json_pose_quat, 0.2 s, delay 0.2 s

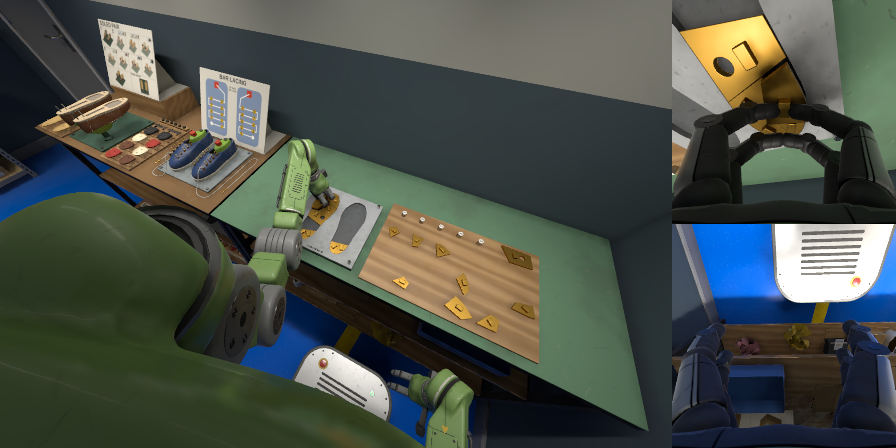R 189 -188 686, 0 0 -100, 0 100 0, 126, tips 18 -74 147, 18 74 147, -18 74 147, -18 -74 147. L 614 351 861, 24 -13 -96, 43 90 -2, 7, tips 18 11 130, 18 -12 131, -18 -6 130, -18 5 130. Base. Head 27 54. Camera 97 34 1536, 52 26 -81, 46 -89 0
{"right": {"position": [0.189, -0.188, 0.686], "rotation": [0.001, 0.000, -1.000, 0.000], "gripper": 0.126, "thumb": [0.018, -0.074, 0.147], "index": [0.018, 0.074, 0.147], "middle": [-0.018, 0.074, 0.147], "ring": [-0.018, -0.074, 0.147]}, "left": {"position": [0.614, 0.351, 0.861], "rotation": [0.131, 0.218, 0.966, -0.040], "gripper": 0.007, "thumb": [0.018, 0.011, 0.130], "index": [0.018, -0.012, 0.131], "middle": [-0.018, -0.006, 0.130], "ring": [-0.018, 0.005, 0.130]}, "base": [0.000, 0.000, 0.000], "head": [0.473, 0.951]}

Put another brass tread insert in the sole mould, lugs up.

{"right": {"position": [0.189, -0.187, 0.686]}, "left": {"position": [0.614, 0.350, 0.856], "rotation": [0.128, 0.224, 0.966, -0.032], "gripper": 0.000, "thumb": [0.018, 0.000, 0.124], "index": [0.018, 0.006, 0.120], "middle": [-0.018, 0.010, 0.119], "ring": [-0.018, -0.011, 0.119]}}
